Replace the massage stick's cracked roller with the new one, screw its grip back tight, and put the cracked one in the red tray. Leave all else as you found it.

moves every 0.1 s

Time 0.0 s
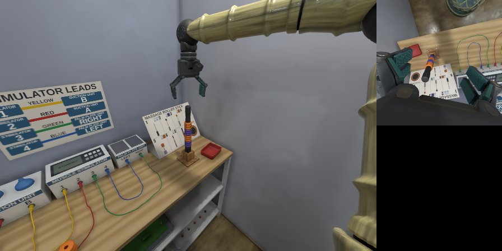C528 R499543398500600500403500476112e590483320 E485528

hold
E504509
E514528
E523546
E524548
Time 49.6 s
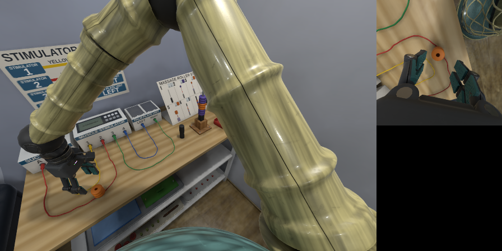C540 R401626317501600500493500400066e495495324 E491540

R499528499500499501500
R500516499
R500507500
hold
hold
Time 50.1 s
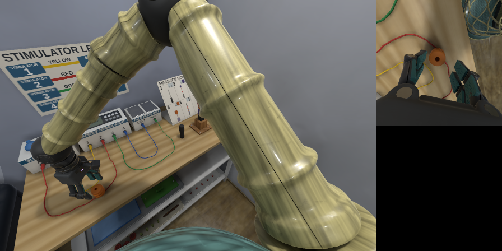C540 R401635316500600500494500400066e492500327 E491540

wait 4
R501500501
hold
hold
hold
R502503501500500500492
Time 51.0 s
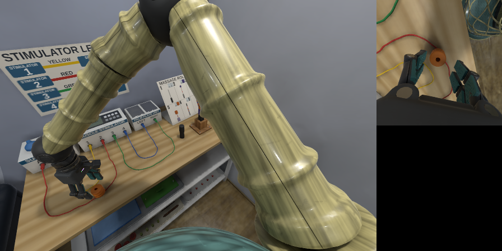C540 R401635317500600500494500400066e493500328 E491540

R504507503
R504515504
R503522503e497516512
R502524502e499522518
R501521501e497518512
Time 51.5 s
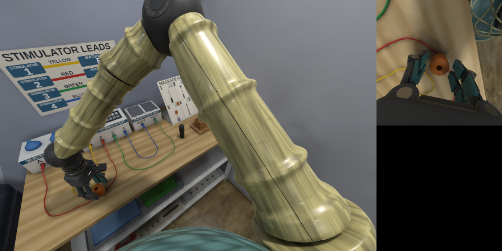C540 R403644318500600500494500400058e492507332 E491540

R501515500e497513508
R500509499e499510507
Re500505504
hold
hold
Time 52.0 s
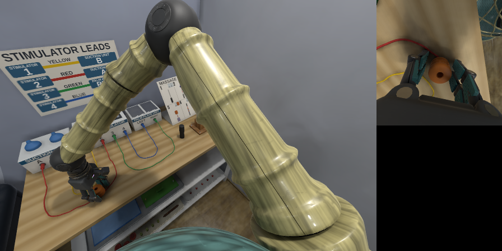C540 R403648318500600500494500400058e491511335 E491540

R500500499500500500476
R500500500
hold
hold
hold
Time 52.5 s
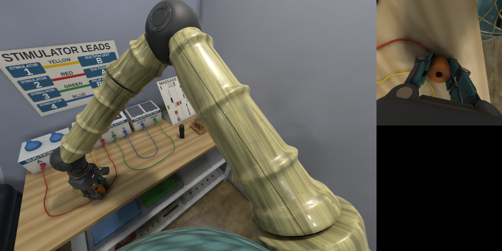C540 R403648318500600500494500400040e491511336 E491540

R500500500500500500492
R500499500
R500494500
R500488500
R500481500
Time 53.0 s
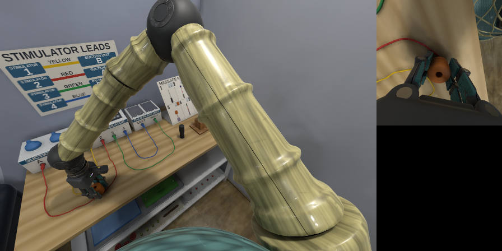C540 R403645318500600500494500400040e492510335 E491540

R500476500
R500479500e510492500
R500487499e507496501
R500495500e503499501
hold
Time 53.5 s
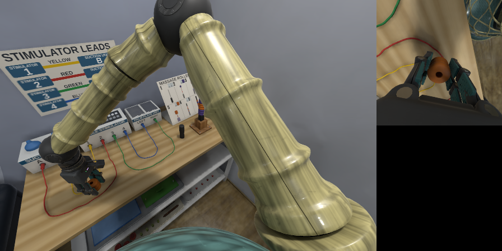C540 R403637318500600500494500400040e496506335 E491540

hold
R500493500
R500483500
R502469501500499500500
R505456504500497500500e524483500
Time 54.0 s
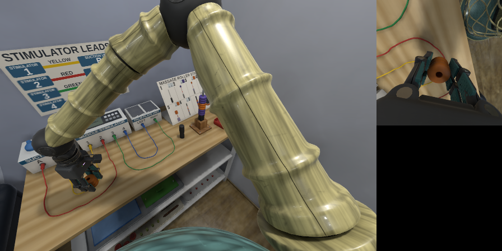C540 R403627319500600500496500400040e500502334 E491540

R511447510500496500500e534482503
R517444515500496500500e540482503
R523445521500497500500e545483504
R529450526499497500500e548486505
R534456532499497500500e552490506
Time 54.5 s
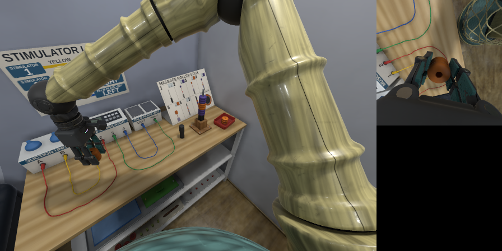C540 R415598330499600500502500400040e523492335 E491540

R537461536500498501500e554494507
R540466538500498502500e555497507
R542471539500498502500e555500506
R543475541e553503505
R544479542500499501500e551506505
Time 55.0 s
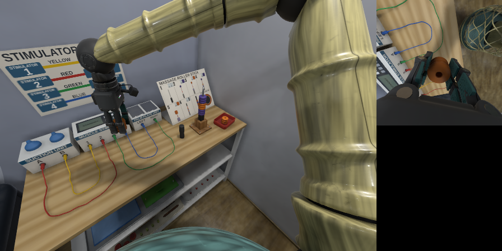C540 R438581351494600500505500400040e554491338 E491540

R545482543500498501500e550508504
R546485543500498501500e548510502
R547487543500499501500e546512502
R547489544500499501500e543513501
R546491544500499501500e540514500
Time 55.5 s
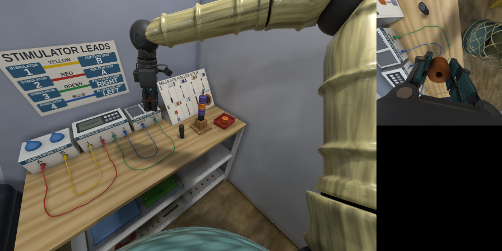C540 R464573374491600499509500400040e580497339 E491540

R546492544500499501500e537515500
R547493545e535516499
R547495544500499501500e532516499
R547497544e529516499
R547497544501499501500e526516499
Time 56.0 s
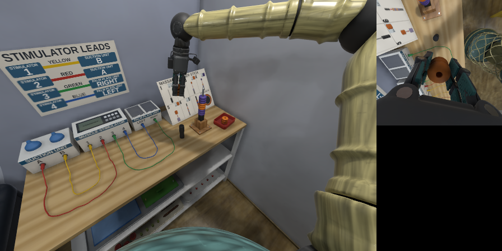C540 R490570398488599498511499401040e599506339 E491540

R547498544e523516499
R547498544500499501500e519515500
R545500543e516515502
R543501541501499500500e513514502
R536504533501499500500e510512502
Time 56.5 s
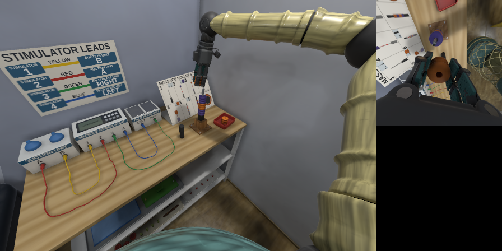C540 R515569421486599498513500401040e610515339 E491540

R527507525e507511503
R515509515501500500500
R505511506
R500507501
R499501500500500500500
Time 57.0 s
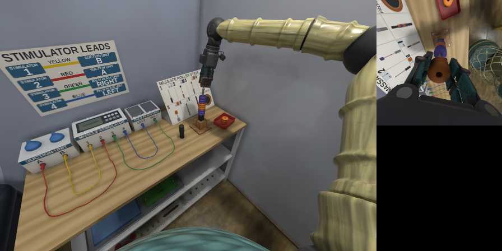C540 R521574427485599498513500401040e613519340 E491540

hold
hold
hold
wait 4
R500501499
R500502499
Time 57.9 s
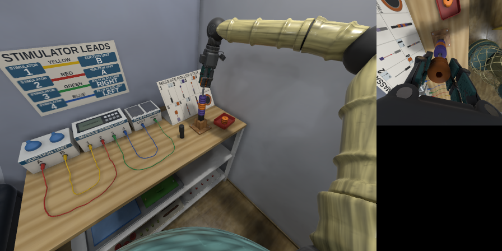C540 R521574427485599498513500401040e613519340 E491540

R499503500
R499504500
R500505500
R501505499
R501505499
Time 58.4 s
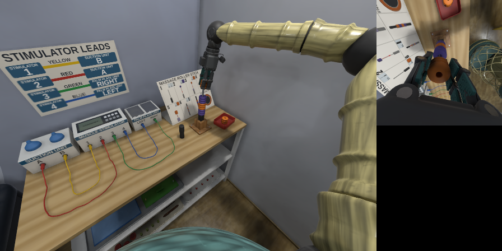C540 R522577427485599498513500401040e613520340 E491540

R500505500
R499505500500500499500
R498505500501500496500
R498504499501500493500
R497503499501500491500
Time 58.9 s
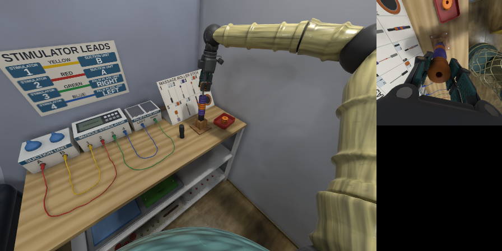C540 R521580426492600499513500401040e611519341 E491540

R496504499501500491500
R498503500501500494500
R499501500501500497500
hold
R500499499500500500500
hold
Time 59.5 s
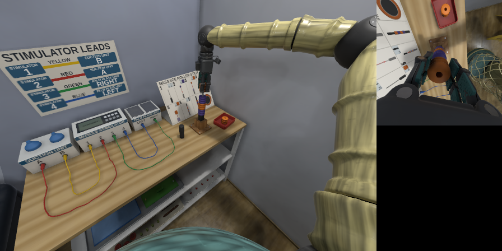C540 R520581426500600500513500401040e606516342 E491540

R499502500
R499506500e501506503
R500511500
R500516500
R500515499
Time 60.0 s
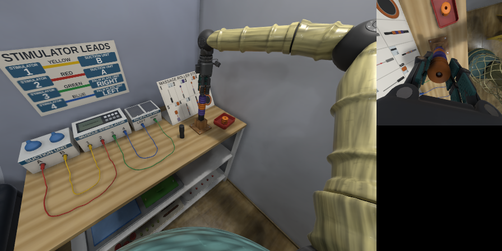C540 R520585427500600500513500401040e607518343 E491540

R499511499
R499505499
hold
hold
R500500500500500500522
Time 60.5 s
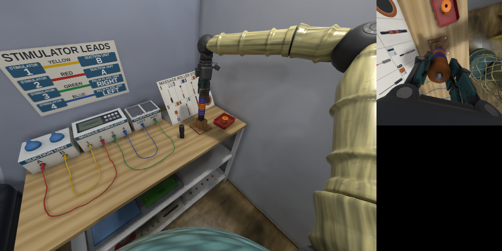C540 R520589426500600500513500401040e607519343 E491540

hold
hold
hold
hold
hold
R499493500
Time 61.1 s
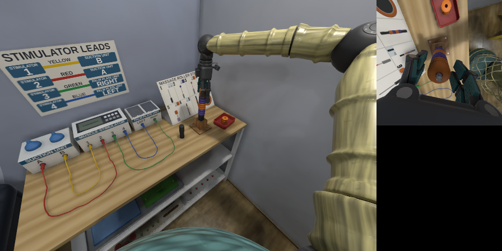C540 R520589426500600500513500401062e607519343 E491540

R499485500
R499472499e498492496
R499463499e497490495
R499461499e495487495
R496465497500499500494e494487495
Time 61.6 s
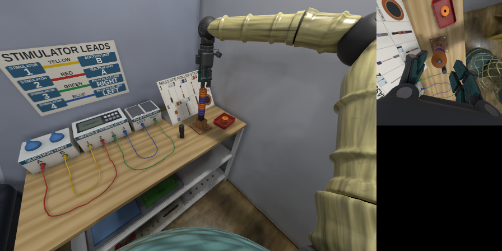C540 R520571426500600500513500401062e605514341 E491540

R487475490500493500500e493490497
R477486483500485499500e491494501
R466495476500475499500e490497504
R459503470500468500500e489501506
R459516470500465500500e490507509
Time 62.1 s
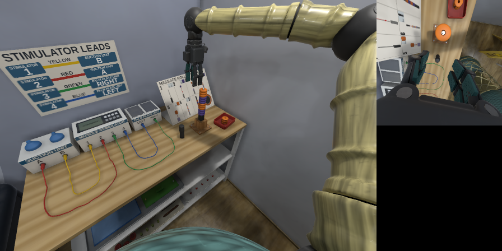C540 R504567414500600501553500415056e601511342 E491540

R463529473499466500500e490512512
R471542479499476500500e493516513
R479552484500486501500e495519513
R485557488500491501500e497521513
R490559492499493501500e498524514
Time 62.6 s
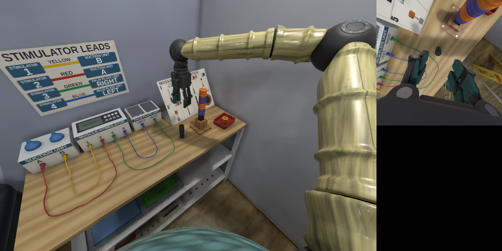C540 R491594405500600500580500439056e596520349 E491540

R494559496499495500500e499524513
R497556497500495500500e499524512
R499546498500495501500e500521509
R500536499500496501500e500517507
R500525499e500511505
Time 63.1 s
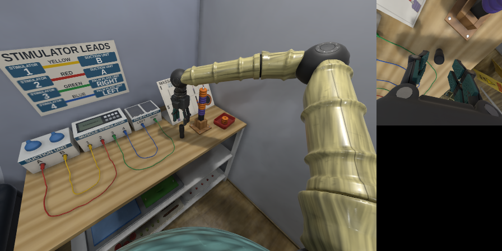C540 R489620404500600500584500447056e595532355 E491540

R500514500501499500500e499506503
R500506500
hold
hold
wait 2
R499504500500500500492
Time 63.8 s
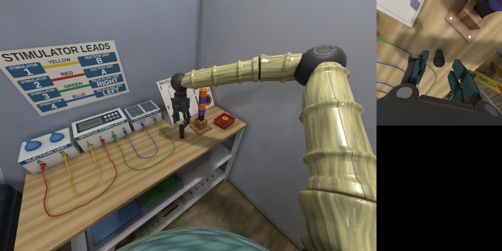C540 R490622404500600500585500447056e595533356 E491540

R499509500
R500516500
R500522500
R499524499e498512505
R499521499e499513505
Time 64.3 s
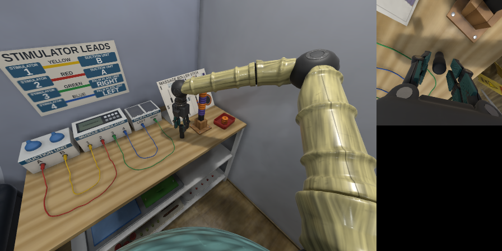C540 R489632404500600500585500447048e594537357 E491540

R500515500
R500509500
R500504499
hold
hold
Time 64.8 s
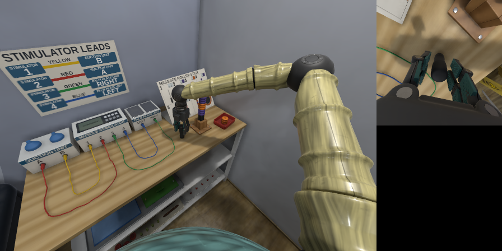C540 R489637404500600500585500447048e594540358 E491540

R500499500500500500474
hold
hold
hold
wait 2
R500499500500500500490
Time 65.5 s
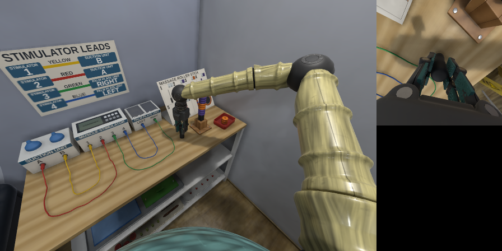C540 R489636404500600500585500447029e594540358 E491540

R500495500
R500488500
R499480499
R499475499e502491496
R500479500
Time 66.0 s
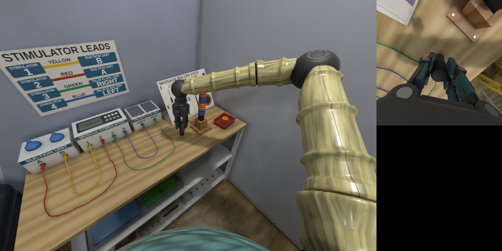C540 R489629404500600500585500447028e595536357 E491540

R500487500
R499494500
hold
hold
hold
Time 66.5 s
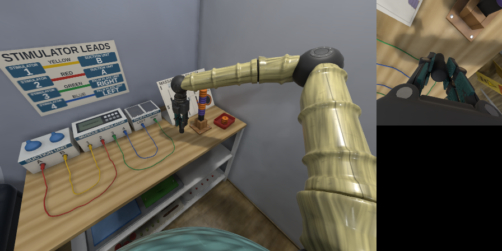C540 R489625404500600500585500447028e595535356 E491540

R500493500
R500484500500499500500
R500471500500496500500e503490495
R500459500500492500500e504487493
R501447501500490500500e504482491
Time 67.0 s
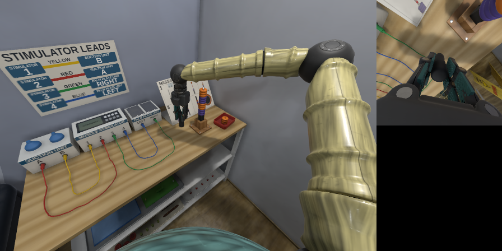C540 R490610404499600500589501454028e596530354 E491540

R503440502500488499500e503480490
R504438503499487499500e503481490
R506440505499486500500e502482490
R509440508500484500500e503484490
R513441509500482499500e503486491
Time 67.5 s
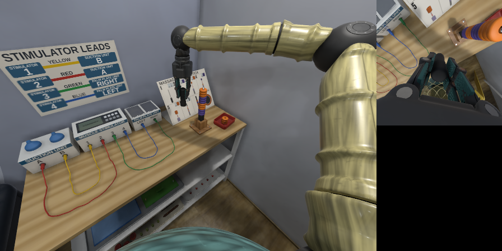C540 R494576407500600500598500481028e598520348 E491540

R517447512500480499500e503489493
R519456516500477500500e504494495
R522469518500469500500e506502498
R524479518500460499500e507508501
R527489520501458499500e509513503
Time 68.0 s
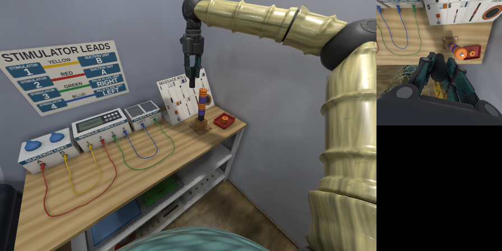C540 R506557416500600500592500540028e601519346 E491540

R530496523501461500500e512514502
R524500518500472500500e509512502
R513501510500486499500e504506501
R505502505500492499500e501507503
R500500503500493499500e500526512
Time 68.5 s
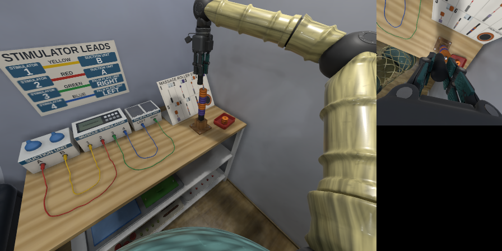C540 R515557423500600500570500571028e605525348 E491540

R503501504500494500500e500548521
R508504506500495500500e500555521
R507503504500497500500e497547517
R502500500e493538514
R500499499e493526510
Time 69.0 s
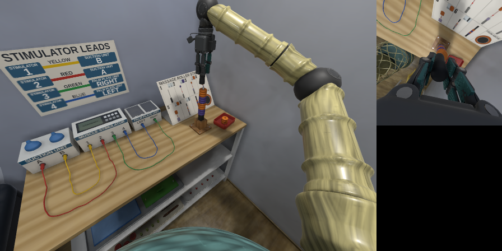C540 R518558425500600500565500576028e604549357 E491540

Re497512504
hold
hold
hold
hold
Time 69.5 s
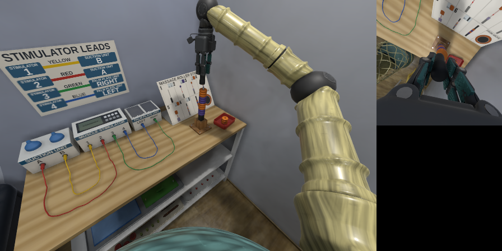C540 R518558425500600500565500576028e604552358 E491540

hold
R499499499
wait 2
R499500500
hold
R500500500500501500500
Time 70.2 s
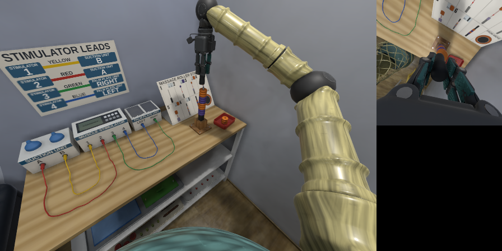C540 R518558425500600500566500575028e603552358 E491540

R503502502500510500500e506491495
R506506504500519500500e510481491
R505507503500519500500e510480490
R503507502500514500500e507484492
R501504501500507500500e505492495
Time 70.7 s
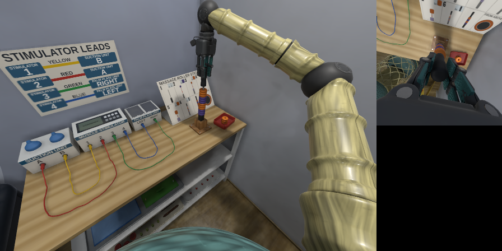C540 R520562426501600500584500555028e607544354 E491540

R500501500
hold
hold
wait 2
R500501500e502495497
R500502500e503491495
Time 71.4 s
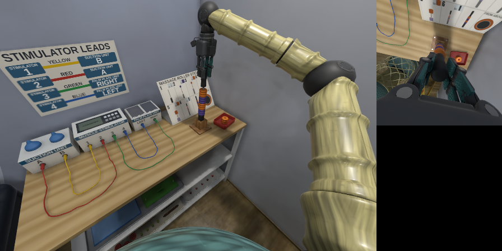C540 R520562426500600500584500555028e607543354 E491540

R500503499e502494497
R499504500e503496497
R499506500e503496497
R500505499e503496497
R500504499e502498498
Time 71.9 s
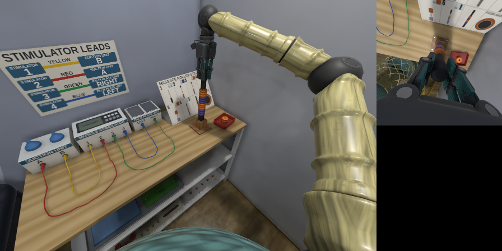C540 R520565426500600500584500555028e609540352 E491540

R499499500e499501501
Re499502501
hold
hold
hold
hold
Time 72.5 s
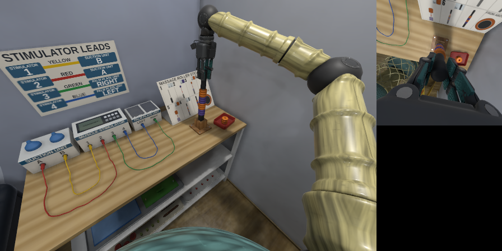C540 R520565426500600500584500555028e608540352 E491540

R499500500500503500500e501496498
R499500500501508500500e502489495
R500500500501516500500e502486494
R500500500501526501500
R500500500501537500500
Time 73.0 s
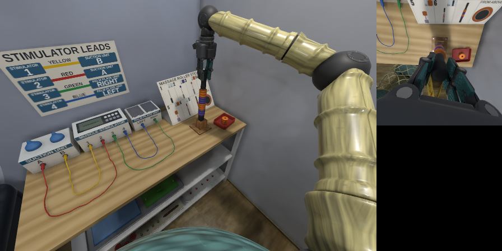C540 R520565427500600500595500532028e609536350 E491540

R500500500500546500500e500491496
R500500500500549500500e500494497
R500500500500549500500
R500500500500550500500e500492497
R500500500500550500500
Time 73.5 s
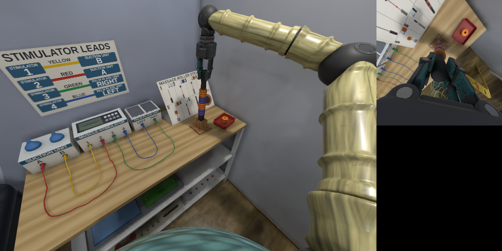C540 R520565427500600500583500444028e609531348 E491540

R500500500500550500500e500492496
R500500499500550500500
R500500499500550501500e500491496
R499500500500550501500
R499500500500550500500e498491496
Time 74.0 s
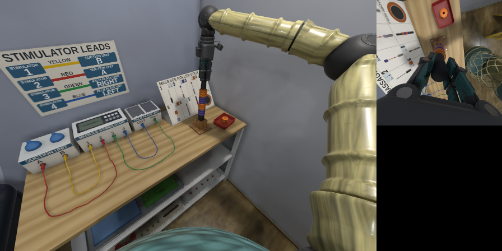C540 R520565426500600500501500400028e608525346 E491540

R500500500500550500500
R500500500500551500500e499490495
R500500499500552500500
R499500499500552500500e497488495
R499500499500552500500
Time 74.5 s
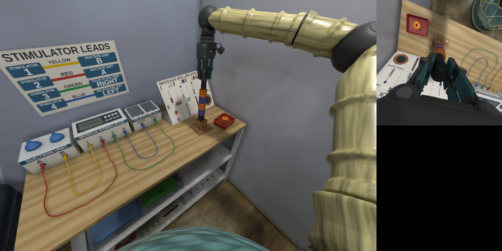C540 R520565426500600500417500444028e607519343 E491540

R499500500500552500500e496488495
R499500500500552501500
R499500500500552501500e496488494
R499500499500552500500
R499500500500553501500e495486494
